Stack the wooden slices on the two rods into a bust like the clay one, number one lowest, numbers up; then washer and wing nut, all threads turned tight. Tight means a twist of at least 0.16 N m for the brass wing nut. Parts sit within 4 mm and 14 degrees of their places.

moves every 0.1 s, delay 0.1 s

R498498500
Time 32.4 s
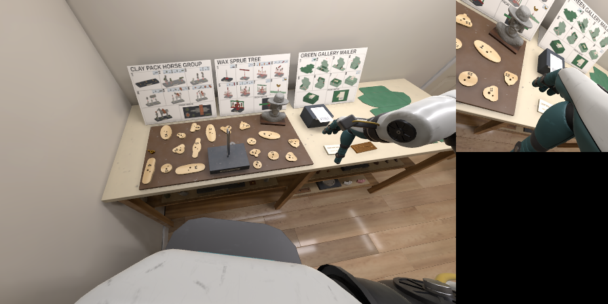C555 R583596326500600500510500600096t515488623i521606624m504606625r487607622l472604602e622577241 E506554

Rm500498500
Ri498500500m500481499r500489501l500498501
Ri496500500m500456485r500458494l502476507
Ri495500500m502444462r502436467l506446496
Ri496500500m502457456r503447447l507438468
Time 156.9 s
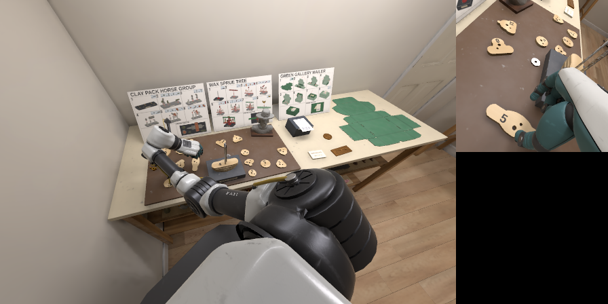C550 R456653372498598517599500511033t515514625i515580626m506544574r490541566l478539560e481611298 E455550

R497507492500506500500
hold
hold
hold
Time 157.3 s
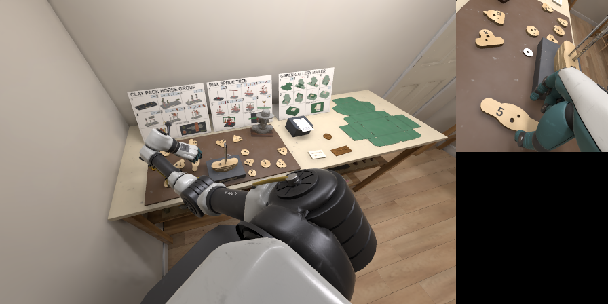C550 R455655370499598517600500506033t515514625i515580626m506544574r490541566l478539560e480610298 E455550

R502509504
R502519508
R502521508
R501518503
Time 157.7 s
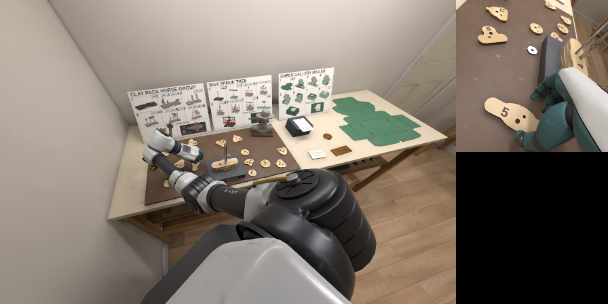C550 R455662373499599517600500506033t515514625i515580626m506544574r490541566l478539560e480608301 E455550

R500514500
R500511498
R500505499
hold
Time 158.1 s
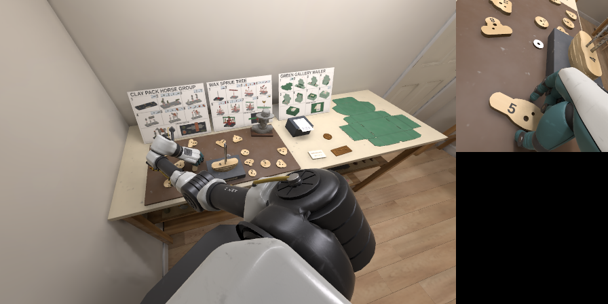C550 R455667373499599517600500506033t515514625i515580626m506544574r490541566l478539560e480608301 E455550

hold
Rt500506500i500495500
hold
Ri500495500
R501500498t500505500i500494500
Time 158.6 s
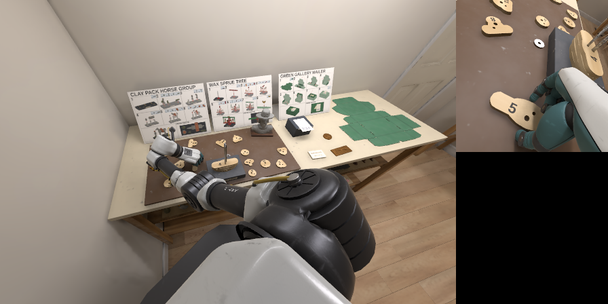C550 R455667374498598517600501506029t515516625i515576626m506544574r490541566l478539560e480608302 E455550

Rt500505500i500494500
Ri500494500
Rt500502500i500498500
Rt500507499i500495499r500500499
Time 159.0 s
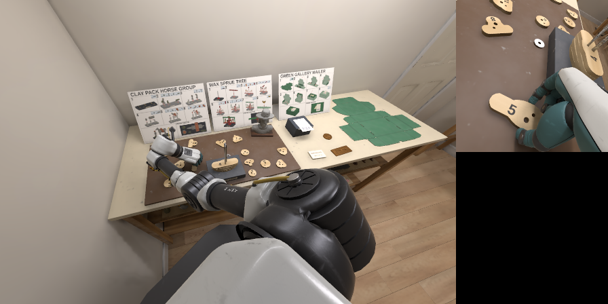C550 R455667374498598517600501506026t515517625i515571626m506544574r490541566l478539560e480608302 E455550

Rt501511498i501491498m500500497r500500497l501501498
Rt501515497i501488497
R501498498m500500497r500500497l501501497
R501492498m500500497r500500497l501500497
R501483500500499499500i502488498m500500497
R500471504500495500500m500500497r500500497l500500498
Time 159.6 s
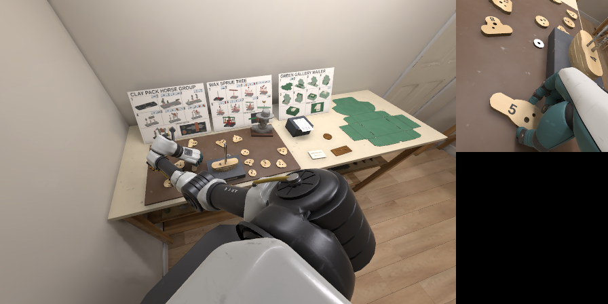C550 R456665373499599517600500506024t515519624i515571625m507544570r490541562l479540556e480608301 E455550

R501463509500489500500i502487497m500500497r500500497l500500498
R502461513500484500500
R503464515500482499500m500500497r500501497l500501498
R504467516500481500500
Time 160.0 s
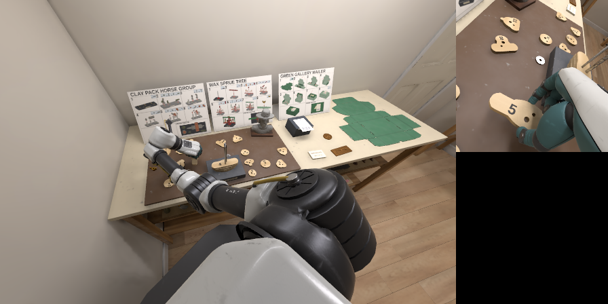C550 R456654377496599517598500519024t515519624i515570626m507544566r490541559l479540554e482610301 E455550

R504469516500481500500
R505470515500481500500m500501498r500501498l500501498
R505471514501481500500
R506472512501481500500
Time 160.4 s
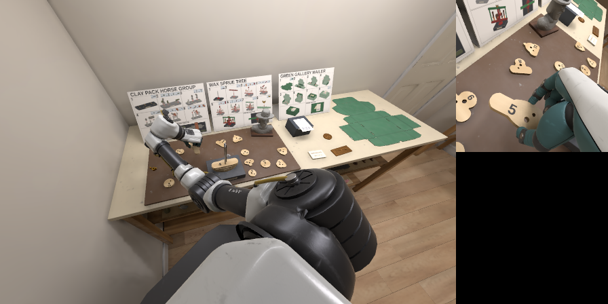C550 R457641384492599515590500544024t515519624i515570625m507544564r490542557l478541552e485612302 E455550

R507472511500481500500
R508472510500480500500
R509472509501480500500
R510473506501481500500
